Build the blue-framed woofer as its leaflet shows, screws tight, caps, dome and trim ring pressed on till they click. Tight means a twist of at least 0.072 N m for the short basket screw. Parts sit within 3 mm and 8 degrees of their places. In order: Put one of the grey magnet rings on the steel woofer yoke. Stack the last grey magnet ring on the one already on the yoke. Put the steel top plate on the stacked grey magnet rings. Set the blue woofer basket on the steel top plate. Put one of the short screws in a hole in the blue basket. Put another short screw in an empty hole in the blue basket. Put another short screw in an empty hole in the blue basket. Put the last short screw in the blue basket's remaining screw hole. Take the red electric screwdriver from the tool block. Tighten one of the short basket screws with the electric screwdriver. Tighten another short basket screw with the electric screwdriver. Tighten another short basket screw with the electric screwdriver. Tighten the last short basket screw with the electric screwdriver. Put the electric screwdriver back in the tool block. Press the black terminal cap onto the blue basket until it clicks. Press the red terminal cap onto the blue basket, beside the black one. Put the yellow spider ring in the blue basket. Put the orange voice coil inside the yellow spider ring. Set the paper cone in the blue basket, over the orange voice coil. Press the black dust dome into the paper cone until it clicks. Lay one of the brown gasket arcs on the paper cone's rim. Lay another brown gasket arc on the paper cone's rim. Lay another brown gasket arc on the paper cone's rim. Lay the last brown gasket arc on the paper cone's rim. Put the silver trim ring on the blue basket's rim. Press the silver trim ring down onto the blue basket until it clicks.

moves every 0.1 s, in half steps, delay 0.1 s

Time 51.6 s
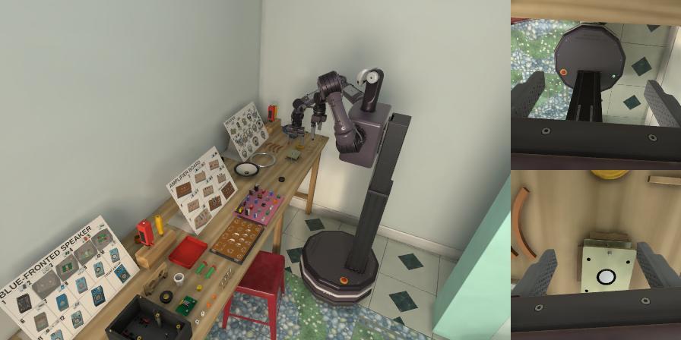C535 R575772731502600506596500474088e638668738 L592713654500600500547500588110e583614579

R513486601509476498500e516502507
R512484599510474500500e518508509
R513486601510474500500e516508507
R513486601510476500500e514514507
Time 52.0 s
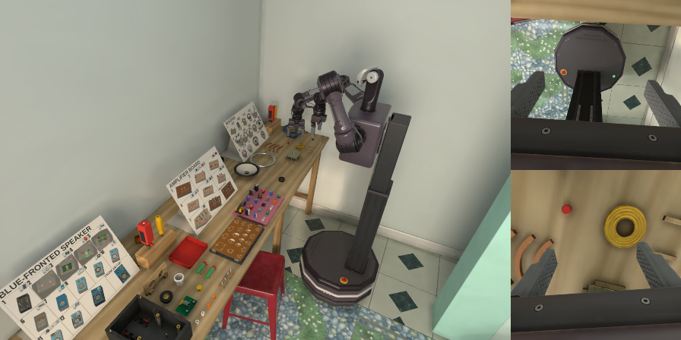C535 R578769754501599512600500493088e643668740 L592713654500600500547500588110e583614579

R513486601510476500500
R512488599510474500500e505512503
R510490600510474502500e504520505
R511500598510476502500e500524503
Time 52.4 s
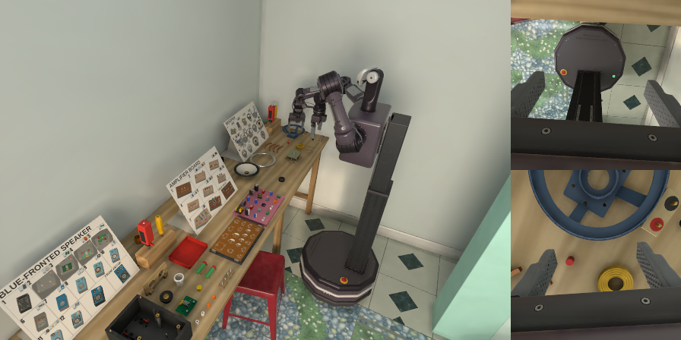C535 R580767777498598519599499512088e647670742 L592713654500600500547500588110e583614579

R510524578508480501500e493532501
R506544552507484502500
R503532523504490502500
hold
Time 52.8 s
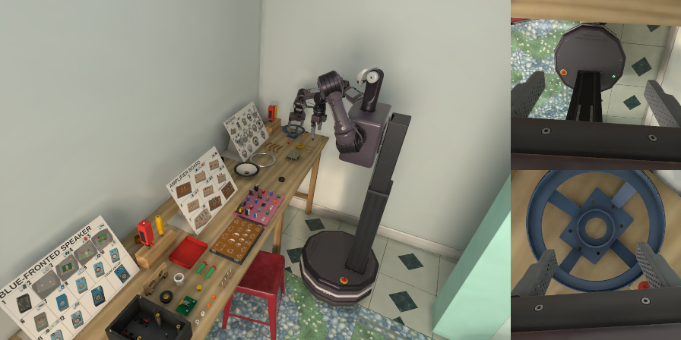C535 R582773793494597523597500526088e646676742 L592713654500600500547500588110e583614579

R501498494
R502498496
hold
R500502497500500500485
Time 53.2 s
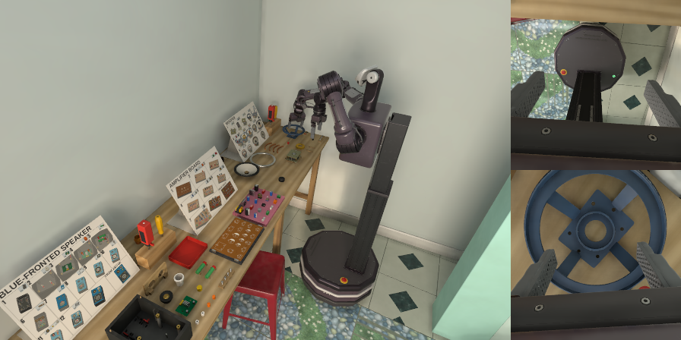C535 R582773793494597523596500526088e646677742 L592713653500600500547500588110e583614579

R498524504
R498548510
R496560511
R496560511501502502500
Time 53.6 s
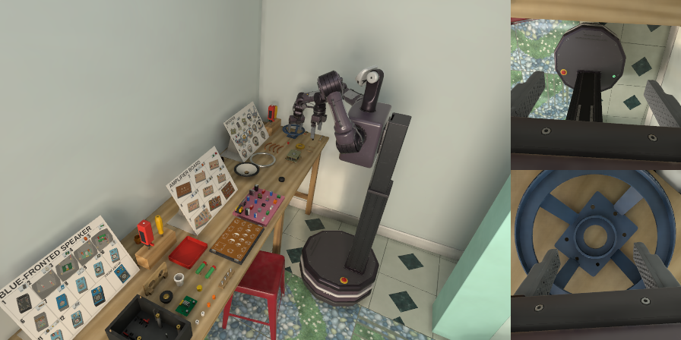C535 R581781795494597523596500526074e643681741 L592713654500600500547500588110e583614579

R498548510
R499532506
R500512500
R503500497
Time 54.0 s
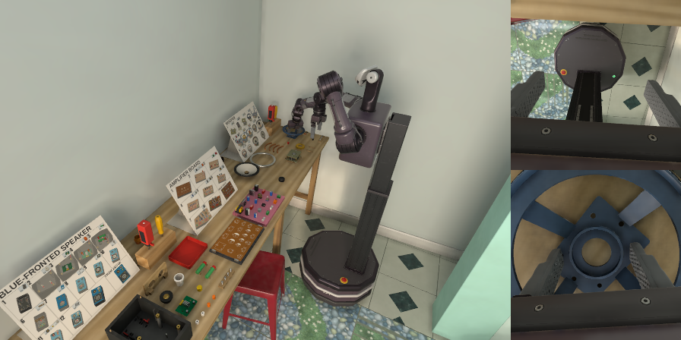C535 R580791797494597523597500526073e638689739 L592713654500600500547500588110e583614579

hold
hold
hold
R500498497
R500498497500500500475
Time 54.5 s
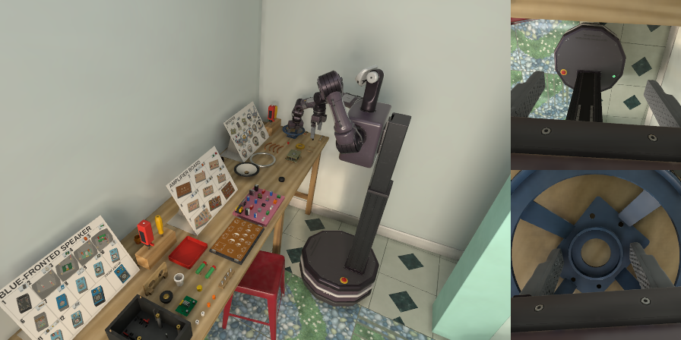C535 R580791797494597523597500526073e638689739 L592713654500600500547500588110e583614579

hold
hold
hold
hold
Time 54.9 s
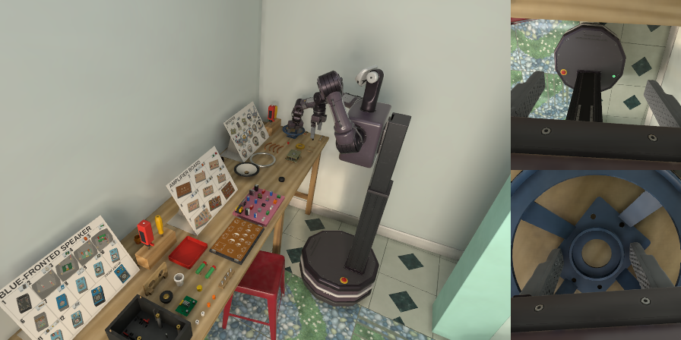C535 R580791797494597523597500526067e637689739 L592713654500600500547500588110e583614579

R502496496
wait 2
R502492496
R502482496
R501464486
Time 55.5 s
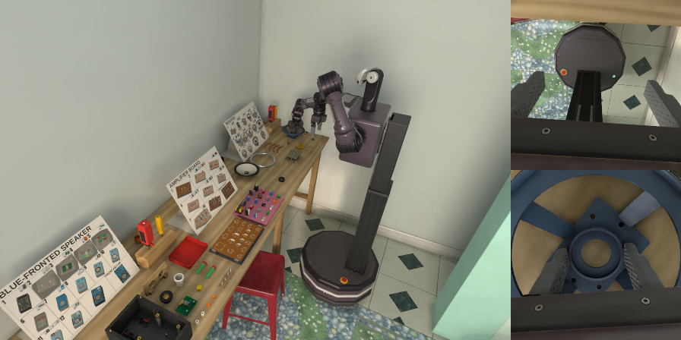C535 R580791797494597523597500526060e637689739 L592713654500600500547500588110e583614579

R499446467
R496444441500498500500
R493454420
R493466407500498500500
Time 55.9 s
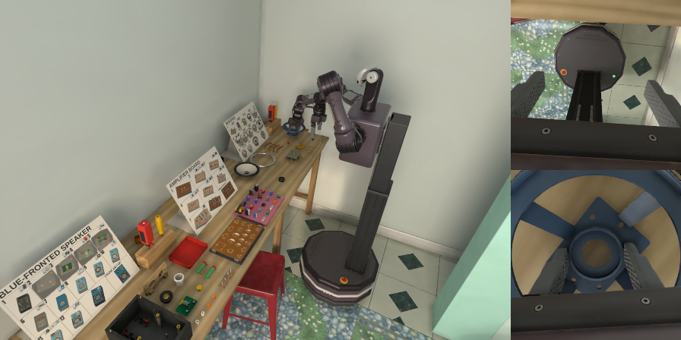C535 R580782791493597523596500526060e644682742 L592713654500600500547500588110e583614579

R492474403
R491480404499498498500
R492482403499498498500
R491482401500498500500
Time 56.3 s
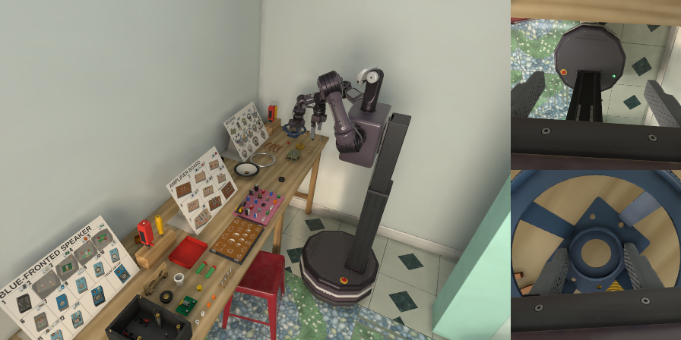C535 R578777770493597523596500528060e649678743 L592713654500600500547500588110e583614579

R492482400500498500500
R494482401e479492494
R492482403500496500500e468488490
R491482401
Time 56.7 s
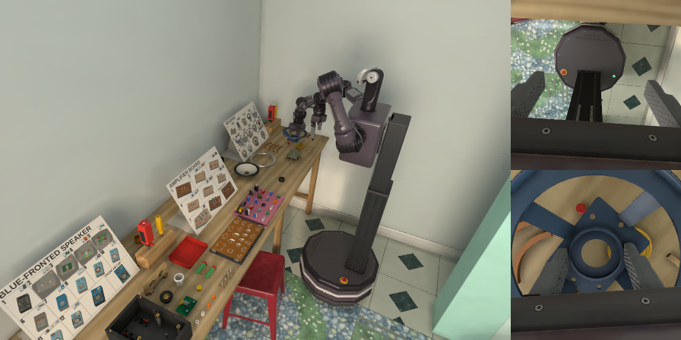C535 R576773749493597524596500529060e648676743 L592713654500600500547500588110e583614579

R492482403499498498500
R492486403499498498500
R494492401e448494478
R494508411500498500500e444490473
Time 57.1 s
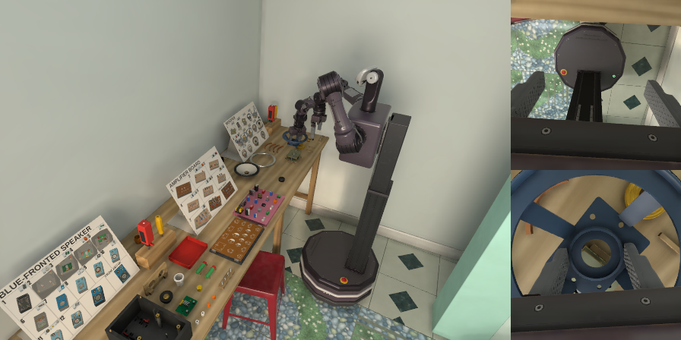C535 R574770728493597523595500531060e641675740 L592713654500600500547500588110e583614579

R495530431e451500475
R498534457500498500500e465514482
R500516482e486506493
hold
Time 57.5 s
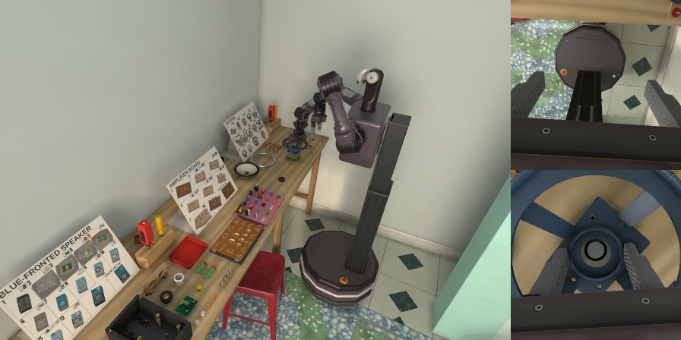C535 R573776713493597523595499532060e631675735 L592713653500600500547500588110e583614579

hold
R502496499
R502502499
R500510500
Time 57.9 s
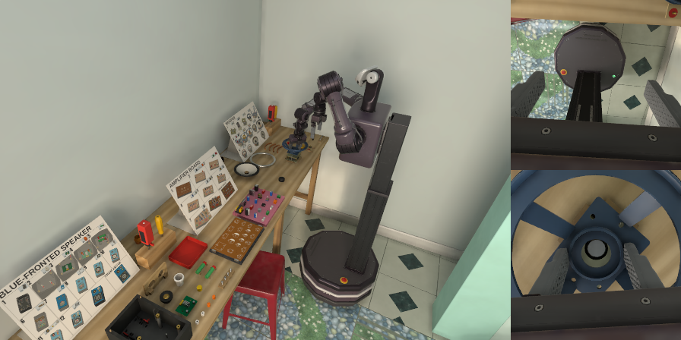C535 R573776713492597523595500532060e631675735 L592713654500600500547500588110e583614579

R500514500
R502514499
R503512497
R502512496
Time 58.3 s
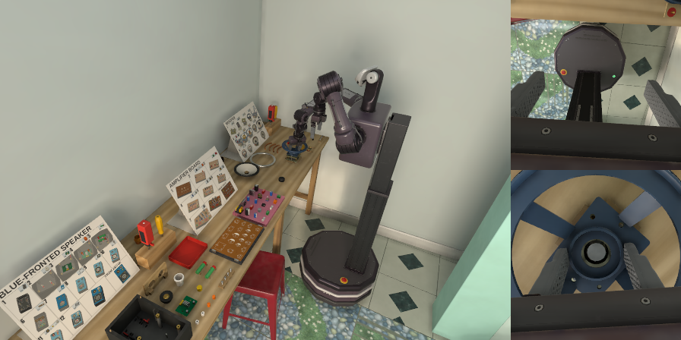C535 R573779713492597523595500532060e630677735 L592713654500600500547500588110e583614579

R500510497
R502504499500500500500
R502498499
hold
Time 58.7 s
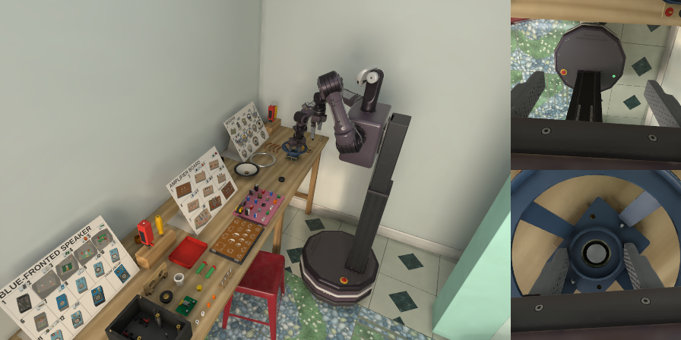C535 R573782713492597523595500532060e630678735 L592713654500600500547500588110e583614579

hold
R502500499500500500510
hold
hold
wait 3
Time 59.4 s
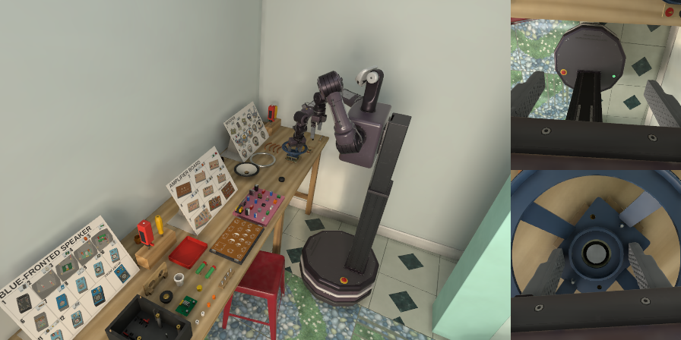C535 R573782713492597523595500532070e630678735 L592713654500600500547500588110e583614579

R502490499
R502474499
R500458497
R500446497
R502454496
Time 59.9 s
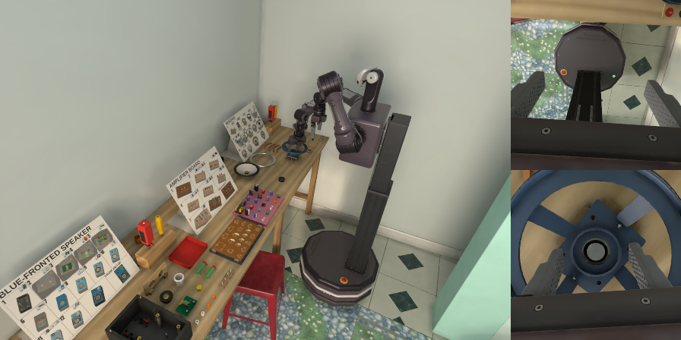C535 R573777713492597523595500532070e631676736 L592713654500600500547500588110e583614579

R500478497
hold
hold
hold
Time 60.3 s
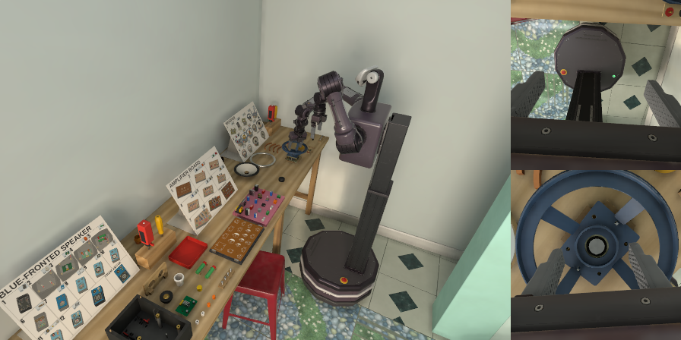C535 R573771713492597523595500532070e632673736 L592713654500600500547500588110e583614579

R503496497 L503496497
R503486497e496486498 L503488497e498490504
R500474497e495472497 L500476497e498476504
R500464497e495464497 L500466497e498466504
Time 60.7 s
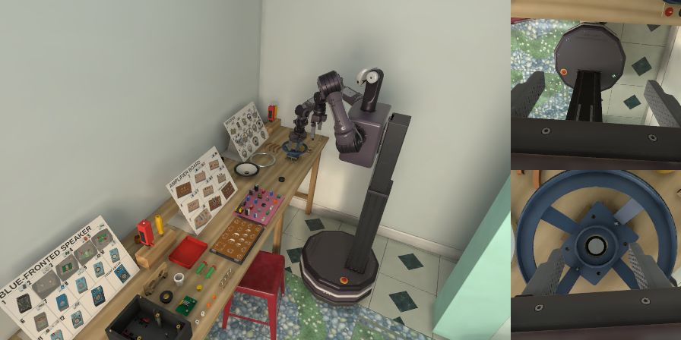C535 R573770713492597523595500532070e632672736 L592712654500600500547500588110e583613579

R500456497e497462500 L502458496e500462503
R500448497e500458500 L502448496e502458499
R502450499e499456498 L500448497e502458499
R502454499e499458498 L502456499e500460503
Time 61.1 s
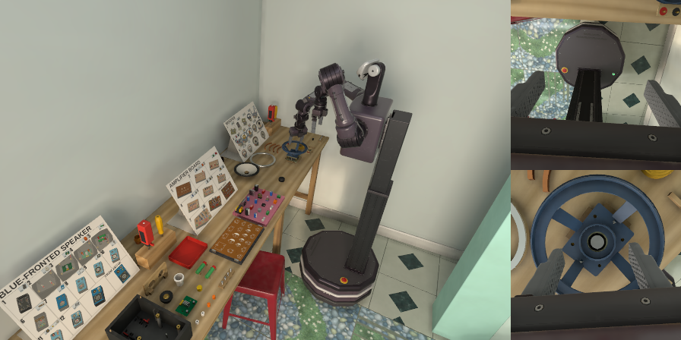C535 R573761713492597523595500532070e632663736 L592703654500600500547500588110e584605579

R500458497e496462498 L502460496e498462504
R500462497e496464498 L500462497e498462504
R502462496e496464498 L500462497e498462504
R503458497e497462500 L502460496e500462503
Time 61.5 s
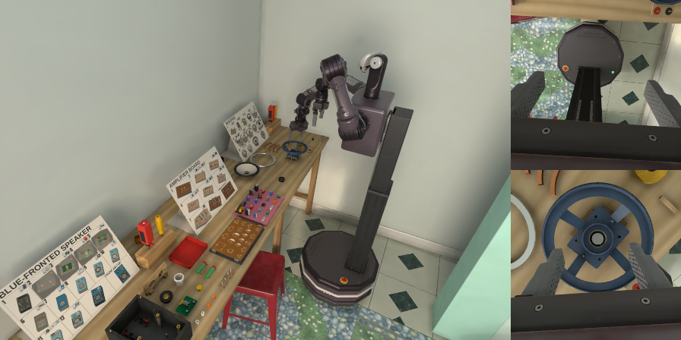C535 R573751713492597523595500532070e632654736 L592693654500600500547500588110e584596578

R502458499e497462500 L503460497e498462504
R502460499e496462498 L503460497e498462504
R500460497e496462498 L500460497e498462504
R500460497e496462498 L500460497e500460503
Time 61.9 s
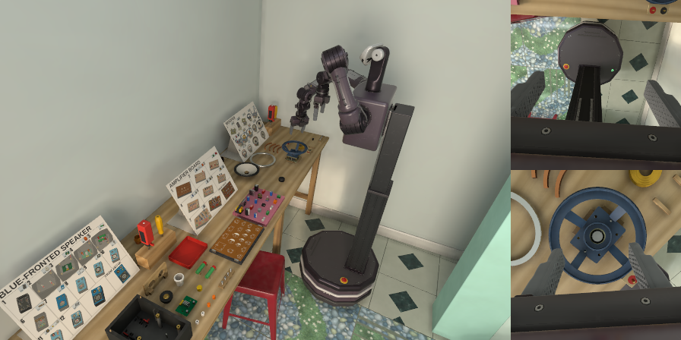C535 R573743713492597523595500532070e633645736 L592685654500600500547500588110e584587579

R502460496e496462498 L502460496e500460503
R502460496e496462498 L502460496e498460504
R500458497e496460498 L502458496e498460504
R502458499e496460498 L502460496e498460504
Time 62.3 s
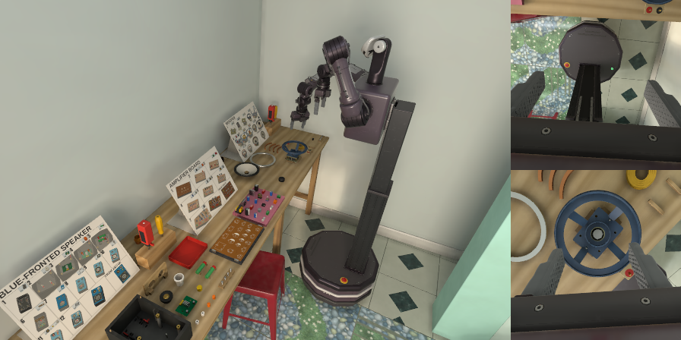C535 R573734713492597523595500532070e632636736 L592676654500600500547500588110e584578578

R502464499e496464498 L500466497e496462508
R500474497e496472498 L500476497e495468509
L502488499e496484508
R502496499
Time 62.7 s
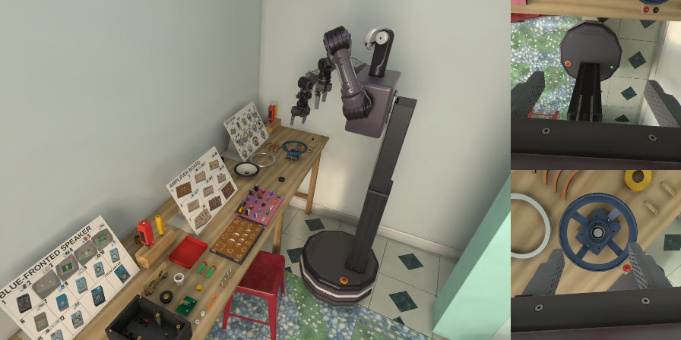C535 R573727713492597523595500532070e632628736 L592669654500600500547500588110e583569579

L502498496
L502496496
R502496496
hold
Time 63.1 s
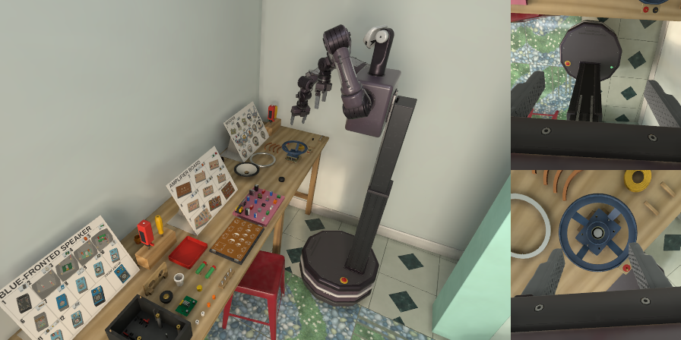C535 R573726713492597523595500532070e632628736 L592668654500600500547500588110e583569579

R517508514497484500500
R537522539492460496500
R552530556491448495500
R555532561491444495500
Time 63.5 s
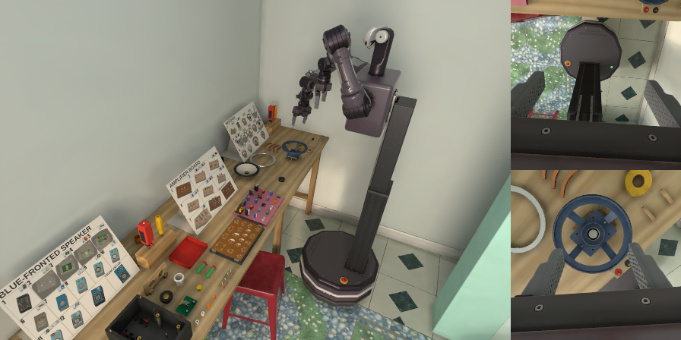C535 R576729717491598519589500545070e639628739 L592668653500600500547500588110e583569579

R557534559491442492500
R557534559492440491500e567520515
R556534558492442491500e564524512
R557534559494442489500e550526508
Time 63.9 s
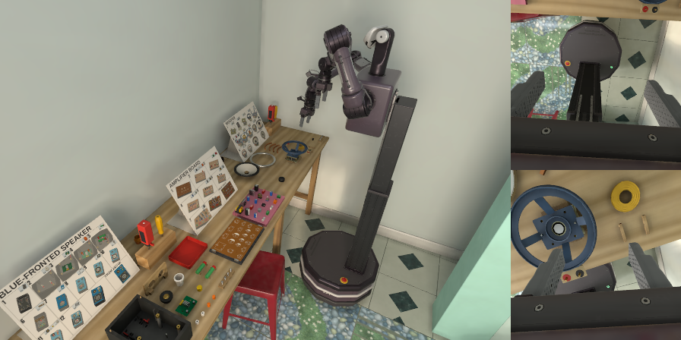C535 R589737731491599508561500579070e657631745 L592668654500600500547500588110e583569579

R558534561497442490500
R561534561498440488500e525518502
R558532561498442488500e514518501
R558532561498442488500
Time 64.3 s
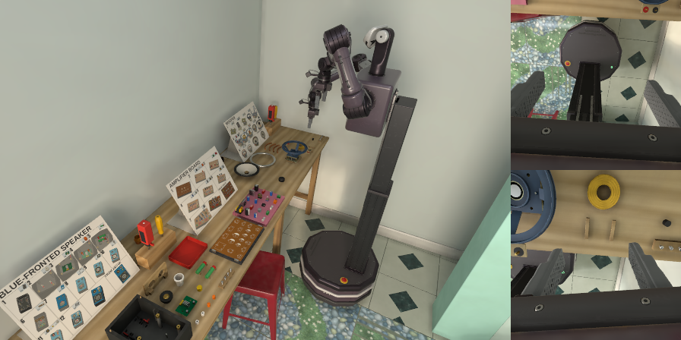C535 R601745745497600501521500598070e667636746 L592668654500600500547500588110e583569579

R558532564501442489500e500512500
R558534564503442487500e499516498
R558532564504442489500e496518501
R559532565505440488500e502522499
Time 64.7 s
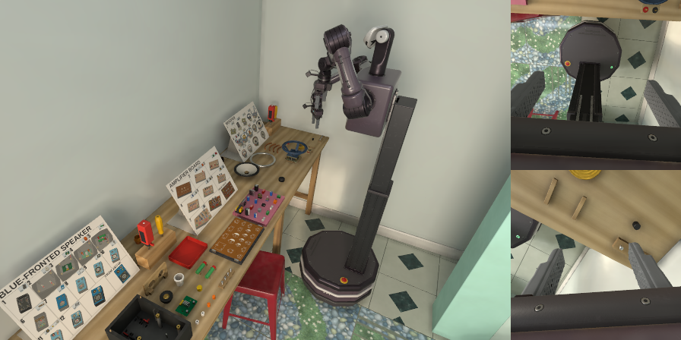C535 R614753760506600501478500597070e668639746 L592668654500600500547500588110e583569579

R559534565507440489500e504528499
R558534564508442491500
R556536565508442491500
R551542562509442492500
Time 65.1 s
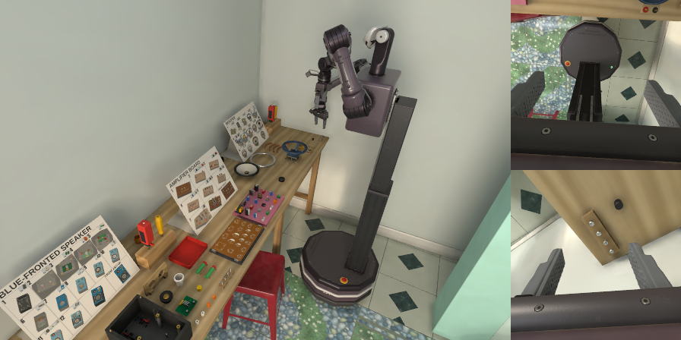C535 R627761775512599510437500578070e670643746 L592668654500600500547500588110e583569579

R538552549511448494500
R527562532509458495500
R513546515506474498500
R505518503
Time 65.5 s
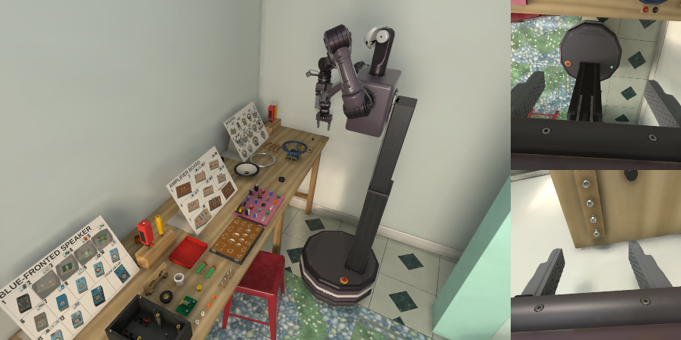C535 R636773787511597520412500548070e668648745 L592668654500600500547500588110e583569579

hold
R502496496500500500500
hold
hold
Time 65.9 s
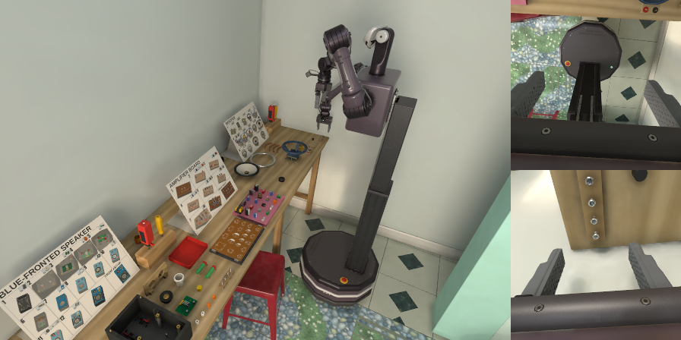C535 R636776788511597522410500544070e667649745 L592668654500600500547500588110e583569579

hold
R503528503500500500460
R505558506500500500460
R505558506500500500460
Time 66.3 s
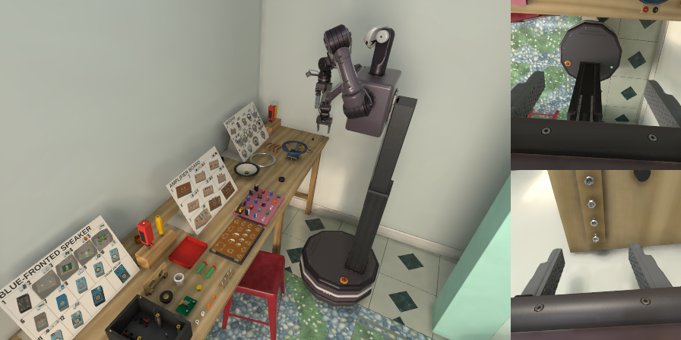C535 R637780788511597521410500544070e665651744 L592668654500600500547500588110e583569579

R504540507501500502460
R503520503501500502467
hold
hold
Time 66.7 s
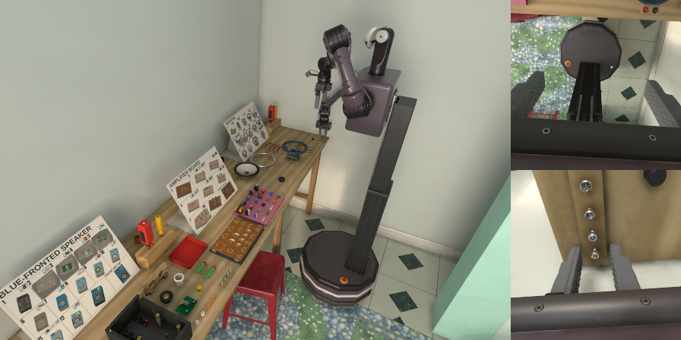C535 R637788790511597522410500544030e660659742 L592668654500600500547500588110e583569579

hold
hold
hold
R500498497500498500480
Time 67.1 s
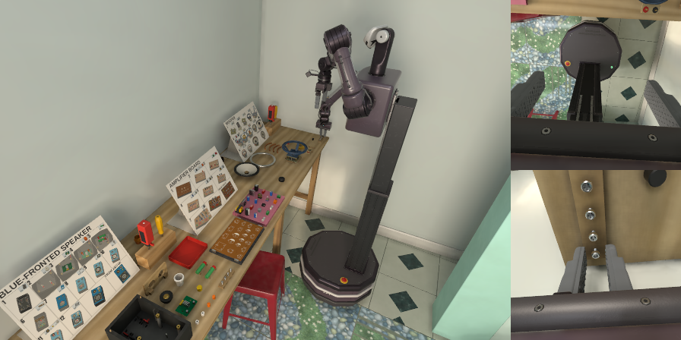C535 R637788790511597522410500544020e660659742 L592668654500600500547500588110e583569579

hold
R502496496
hold
R500490497
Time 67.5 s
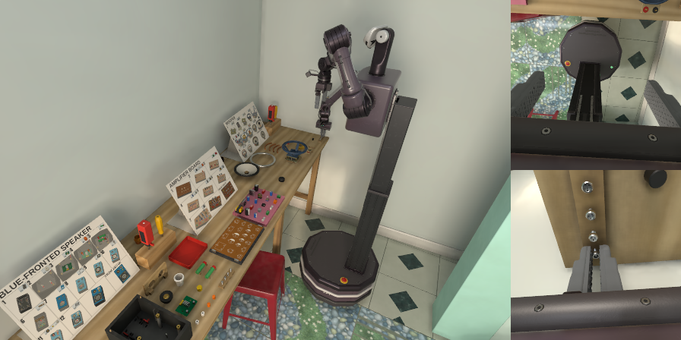C535 R637788790510597522410500543008e660659742 L592668654500600500547500588110e583569579

R500478497
R502456496500504500500
R502430496500510500500
R497412490500512500500
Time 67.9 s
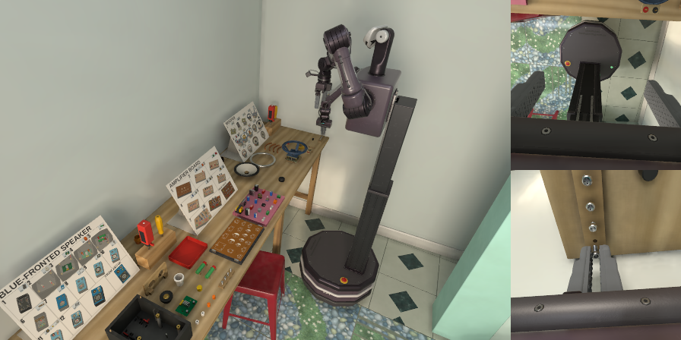C535 R637782790511597521411500545008e663655743 L592668654500600500547500588110e583569579

R488406479500514500500
R474412462500516500500
R461428444499514498500
R450450430500514497500
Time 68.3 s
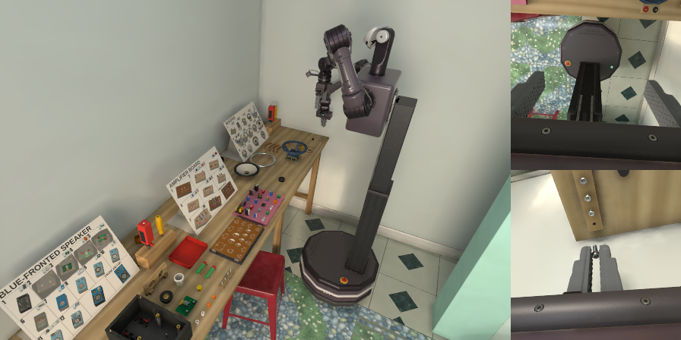C535 R633762784512597520416499555008e672644745 L592668654500600500547500588110e583569579

R442472421502514499500
R438488416500514500500e449496501
R440494415499514498500e439502498
R440496415500514500500
